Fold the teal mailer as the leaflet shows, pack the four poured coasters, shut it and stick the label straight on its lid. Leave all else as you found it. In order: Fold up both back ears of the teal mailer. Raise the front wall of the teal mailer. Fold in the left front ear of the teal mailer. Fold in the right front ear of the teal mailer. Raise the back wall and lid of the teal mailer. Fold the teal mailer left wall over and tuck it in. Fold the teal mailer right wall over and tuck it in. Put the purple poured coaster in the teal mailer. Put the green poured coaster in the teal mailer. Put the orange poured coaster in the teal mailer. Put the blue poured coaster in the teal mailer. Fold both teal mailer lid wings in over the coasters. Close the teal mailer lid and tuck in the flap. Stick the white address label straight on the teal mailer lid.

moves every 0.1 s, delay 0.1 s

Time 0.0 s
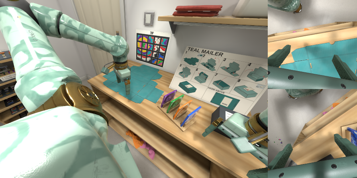C541 R571582266500600500450499586110e599529199 L484583343499600499449500586110e420501323 E560541

hold
L500500499
L502501498499499499500e498505502
L505503495497497498500e496513506
R499499499 L508506492494494497500e495522510
L512508488492493496500e495530514
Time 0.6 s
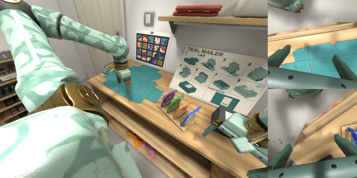C541 R572582266500600500450499586110e599529199 L485584342501600497448503585110e419503324 E560541

L518509484490493496500e497536518
L523509481489493496500e504544522
R500500500 L529508478489494497500e509546524
L534505475489497498500e519546526
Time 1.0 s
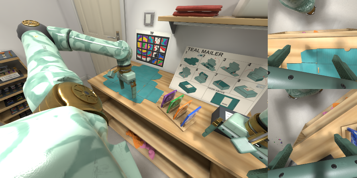C541 R571582266500600501450499586110e599529199 L492588335508598484440518578110e419519331 E560541

L538501471490499499500e530548528
L540497470492501500500
L541492470495503502500
L540488470499504503500e556524522
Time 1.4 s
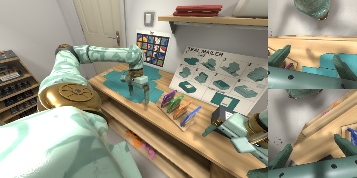C541 R571582266500600500450499586110e599529199 L508588324510595470438529573110e431538343 E560541

L539484471503505503500e560512518
L535481473507506503500e563500512
L531480475509506502500e562494506
L527480479511505501500e554488502
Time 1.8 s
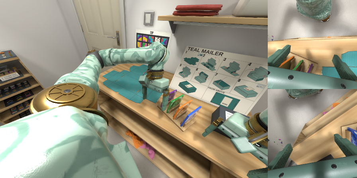C541 R571582266500600500450500586110e599529199 L525582312502596474443523579110e456544350 E560541

L523481482512504501500
L519482485512503500500
L515484488511503499500
L510488491508502499500
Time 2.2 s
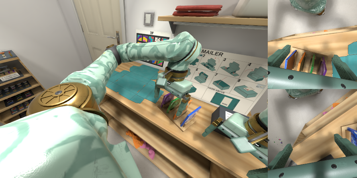C541 R571582266500600500450499586110e599529199 L535574305499600491448507585110e478537350 E560541

L506492495505501499500
L503496498
L500499499501500500500
hold
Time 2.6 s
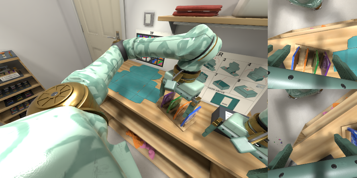C541 R571582266500600500450499586110e599529199 L538571303500600500449500586110e485533349 E560541

hold
hold
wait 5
R498499500500501501500
R496499500501502502500
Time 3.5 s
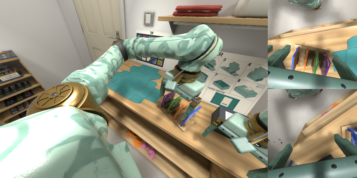C541 R571582266500600500450499586110e599529199 L538571302500600500449500586110e485532349 E560541

R493499500502503504500e501499497
R490499499502505506500e501496496
R487498499502507508500e502498494
R483498499502509510500e502499494
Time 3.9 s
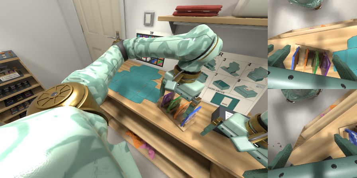C541 R569582266494600503454495589110e600529198 L538571303500600500449500586110e485532349 E560541

R480496500502511513500e502499494
R477494500502514515500e503498491
R474492500502516517500e503498490
R472488501501518519500e503498489
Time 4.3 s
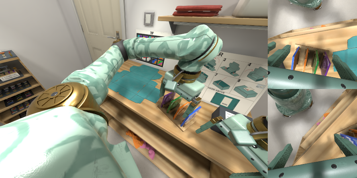C541 R561580266477597508471486595110e601528195 L538571302500600500449500586110e485532349 E560541

R470484502499520522500e503498489 L499499499
R469480502498523525500e504499486
R469475503496525527500e504499485 L500499500
R470470505494527530500e503498486
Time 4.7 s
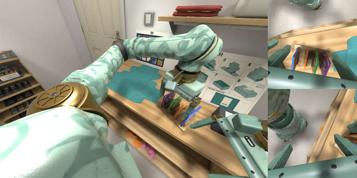C541 R548574266452586517505483598110e602527190 L538571302500600500449500586110e485532349 E560541

R472465507491530533500e503498484
R477461509488531536500e503499484
R483456511485533539500e503499482
R490455513482533541500e503500482
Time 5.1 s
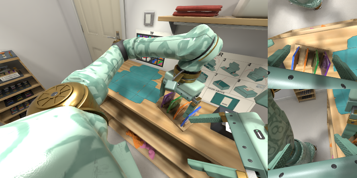C541 R537560269428560534549510587110e603526184 L538571303500600500449500586110e485532349 E560541

R499454516480534544500e502500482
R510456518478534545500e502500481
R521460520477534546500e501498482
R533465522478534547500e500496483
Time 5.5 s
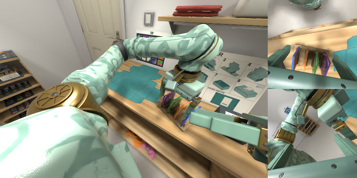C541 R536541276424527559559567546110e604525176 L538571303500600500449500586110e485532349 E560541

R544472523479535546500
R552481520479535545500
R557490515479534544500
R561500509480535545500
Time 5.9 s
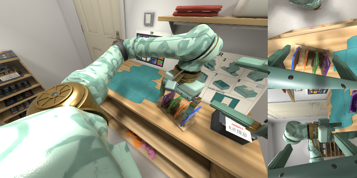C541 R554529285451507587510599498110e604522169 L538571303500600500449500586110e485532349 E560541

R562509501480536544500
R559519492480535542500e498496486
R554526484480535541500
R548533476480535540500
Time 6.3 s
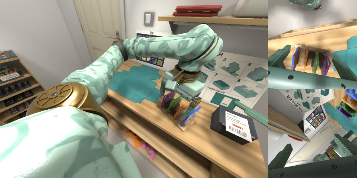C541 R579533287492517598442579482110e603520163 L538571302500600500449500586110e485532349 E560541

R540536469481535538500e497495488
R531537462481534535500e497495488
R522537457481532532500e497495488
R515536454481531529500e497495490
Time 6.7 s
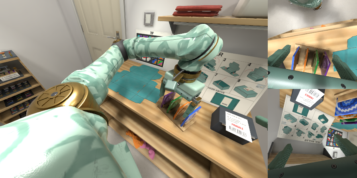C541 R597548274521549585405531506110e602518157 L538571303500600500449500586110e485532349 E560541

R507533452481529527500e497495491
R500528452481527525500e496495491 Le499499500
R495524452482525522500e496496492
R492520454482523519500e497497493
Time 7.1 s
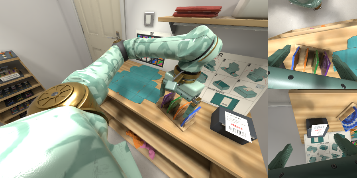C541 R601563254525578557410498543110e601517152 L539571303500600500449500586110e485533349 E560541

R489516456483520517500e496495493
R487511459484518515500e497497494
R486507462485515512500e497497494
R487504467486513510500e498498496
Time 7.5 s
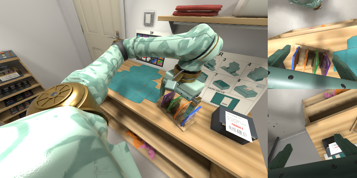C541 R597569235516594529429491570110e599515148 L538571302500600500449500586110e485532349 E560541

R488503471488511509500e498498495
R489502475490509508500e498499497
R490500479491508507500e498497496
R492499483492506505500e499499498
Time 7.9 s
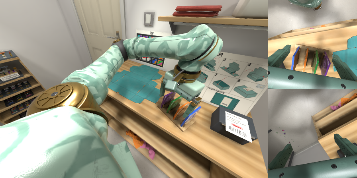C541 R592571223506599510443495582110e598515145 L538571303500600500449500586110e485532349 E560541

R494498487494504503500e499499499
R495499491496503502500e500501500
R497499495e499498500
R498500498499500501500e500499500
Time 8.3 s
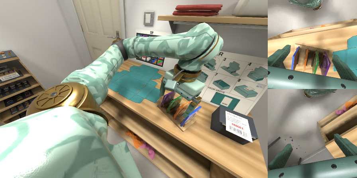C541 R589570217501600501449500586110e597514144 L538570302500600500449500586110e485532349 E560541

hold
hold
hold
R500499500
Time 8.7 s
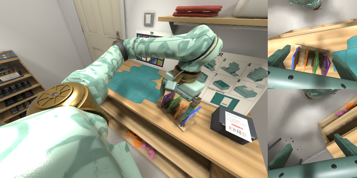C541 R589571216500600500449500586110e598515145 L538571303500600500449500586110e485532349 E560541

B500504502
B500512507
B500521512
B500529516
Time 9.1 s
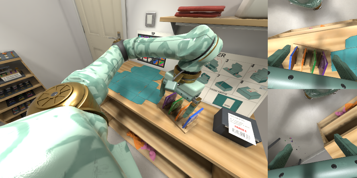C541 R589571217500600500449500586110e598515144 L538571303500600500449500586110e486532348 E560541

B501536520
B501544525
B500550528
B499555531
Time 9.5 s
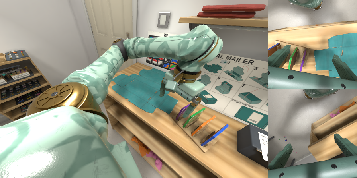C541 R589571217500600500449500586110e598515141 L538571303500600500449500586110e488532347 E560541

B499559533
B500562535
B500564537
B499565537
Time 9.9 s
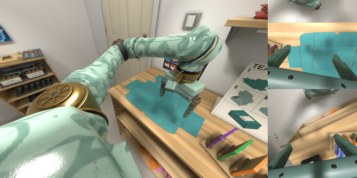C541 R589571216500600500449500586110e598515140 L538571303500600500449500586110e489532346 E560541

B499565537
B499563536
B500561534
B500556531
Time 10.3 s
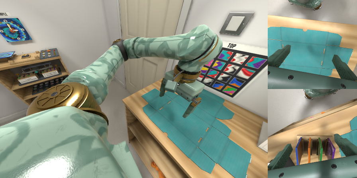C541 R589571216500600500449500586110e599515140 L538571303500600500449500586110e488532346 E560541

B500551529
B500546527
B500540522
B500532518
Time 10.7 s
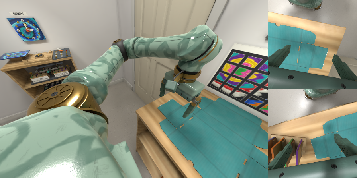C541 R589571216500600500449500586110e598515141 L538571302500600500449500586110e488532346 E560541

B500524513
B500515509
hold
hold
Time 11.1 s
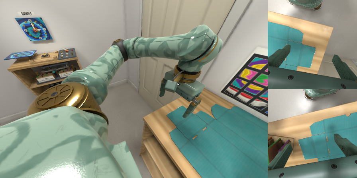C541 R589571216500600500449500586110e598515144 L538571302500600500449500586110e486532348 E560541

hold
hold
hold
hold
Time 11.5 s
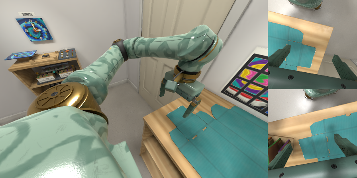C541 R589571216500600500449500586110e598515145 L538571303500600500449500586110e485532349 E560541

hold
E499500
E487499
E463498
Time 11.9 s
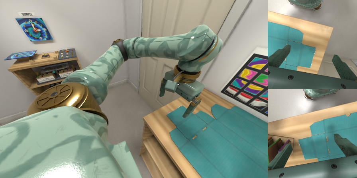C541 R589571217500600500449500586110e598515145 L538571303500600500449500586110e485532349 E560541

E430495
E398493
E371491
E353490
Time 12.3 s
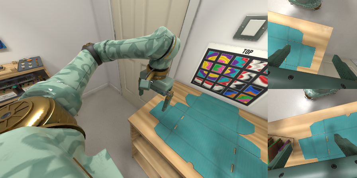C540 R587572243500600500426500567110e617515177 L513572310500600500426500567110e448533338 E542540

E346490
E349490
E363491
E387493
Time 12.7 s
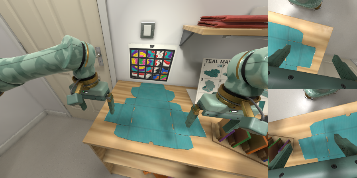C538 R557573291500600500400500508110e621517256 L458573299500600500400500508110e389534282 E505537

E419495
hold
hold
hold
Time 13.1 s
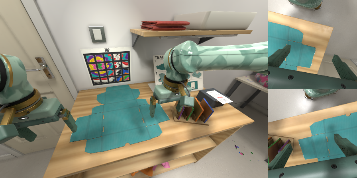C536 R531574305500600500403500475110e603517294 L435573280500600500403500475110e376535241 E486536

hold
hold
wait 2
R498507518500500500460 L498507518500500500460
R496514536500500500460 L496515536500500500460
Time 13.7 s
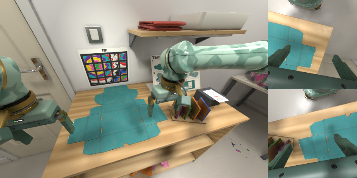C536 R530574307500600500404500473110e602517296 L434574280500600500404500473109e376535240 E485536

R495518545500500500460 L495519544500500500460
R494518545500500500460 L495519544500500500460
R495516544501500500460 L496518543501500500460e516520522
R495517544501500500463 L496518544501500500466e518521522
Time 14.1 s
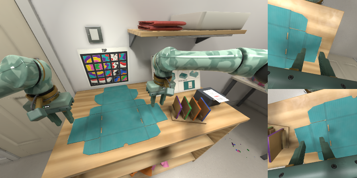C536 R528581325500600499404500473028e597523301 L432581298500600499404500473025e380540248 E485536

R494519544 L496520544e520520521
R494520543 L495521542e521519520
R495524540 L496525539e522521518
R495529538 L496529537e523523517
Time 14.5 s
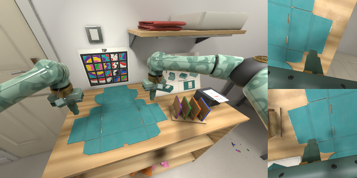C536 R525589344500600499404500473000e588529306 L430590317500600499404500473000e389549257 E485536

R495531537 L496531537
R496529533 L497529533
R497518521 L498518520
L500506507
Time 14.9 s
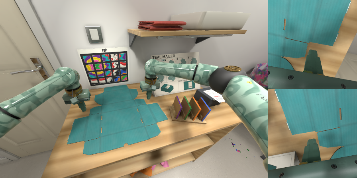C536 R524602358501600499404500473000e578538310 L428602331500600499404500473000e400557264 E485536

hold
hold
R499512500501500501500 L500512501
R498522500 L500523501
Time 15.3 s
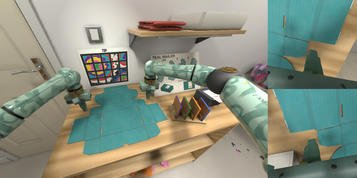C536 R523603359500600500404500473000e577539311 L428603332500600500404500473000e401558265 E485536

R498521500 L500521500
R498512499 L501512500
R495505498 L505504501
R492500497 L509501501
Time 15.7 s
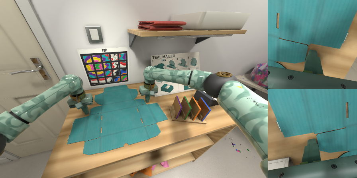C536 R523610359500600501404500473000e576544311 L428611332500600500404500473000e402563265 E485536

R493499498 L507499501
R496495499 L504495501
R495487498 L505488501
R494480497 L507480500
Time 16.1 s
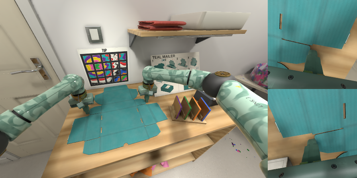C536 R521609359501600501404501474000e575543311 L430610333499600500404499473000e403562266 E485536

R490476496 L511476501
R489477496 L512477502501500498500
R499489499499500505500 L502489499502500492500
R511503502498500508500 L489503496504500486500
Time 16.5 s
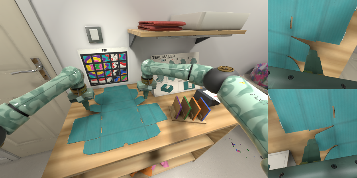C536 R519600358500600501404500473000e574539311 L432601334501600501404501473000e404557268 E485536

R514515503497500510500 L485516496505500484500
R508520501498499509500 L492521498505500484500
R498515499499500506500 L503517500504500485500
R489505497 L511506502503500487500
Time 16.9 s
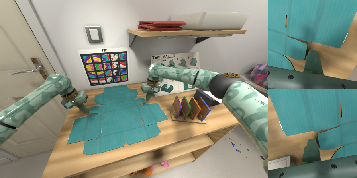C536 R523607359487599497405487473000e581544310 L428608332524597507407525474000e396565260 E485536

R490499497 L512495502502500492500
L511487502
L517481504
L522480505
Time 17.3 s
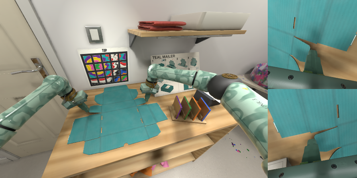C536 R521607359487599497404487474000e580545310 L432605333532594509409534475000e396567259 E485536

L528483506
L526486506
L526489506
L526495506
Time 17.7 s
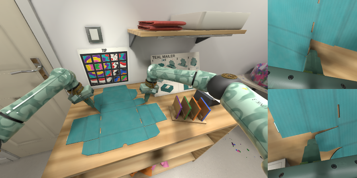C536 R520607358486599497405486474000e580545310 L442599336533594509409534475000e400563263 E485536

L527503507e519504510
L527508507
L523514505
R499500499500500501500 L518517504
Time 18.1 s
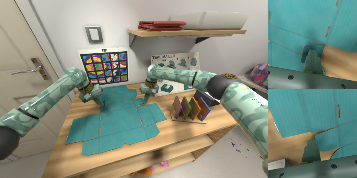C536 R520607358486599497405486474000e580545310 L454600339533594509409534475000e408563268 E485536

R497500498498500506500 L513517503
R495498498496499512500 L508514502
R493490498496500514500 L505511501
R490482497497500512500 L502507500
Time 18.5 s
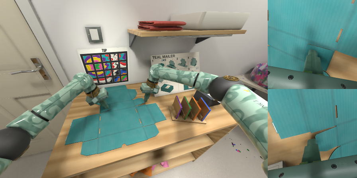C536 R518607358475597493407474474000e581547309 L458607341533594509409534475000e413567269 E485536

R482478494499500507500 L501503499
R474479492 L501503499
R468485491e483489505
R468493491
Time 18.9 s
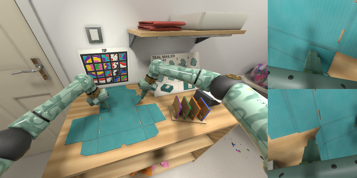C536 R510598356467594492410466475000e582545310 L459608341533594510409534475000e413567270 E485536

R469502492
R471509492
R476515493
R482517495
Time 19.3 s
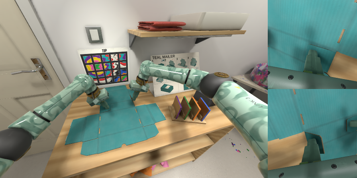C536 R497600352467594492409466475000e573544312 L459608341533594510409534475000e413567270 E485536

R488517497
R492515498
R496511499
R498508499
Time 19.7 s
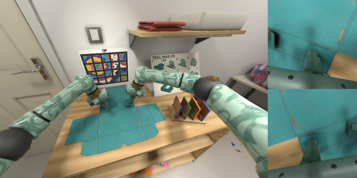C536 R493607351467594492409466475000e569548312 L459608341533594510409534475000e413567270 E485536

R500504500
hold
hold
R500489500501500493500 L502492499498500506500
